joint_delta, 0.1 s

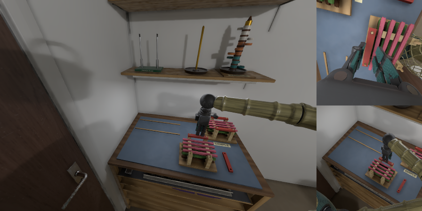R joints 117 66 63 118 -81 -83 -18, 631 -347 182, 0 0 -100, -92 39 0, 31. Torso joints 671. Base. Camera 140 -10 694, 86 -9 -51, -11 -99 0

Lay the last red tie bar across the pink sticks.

R525531494512506479573501 B500500500
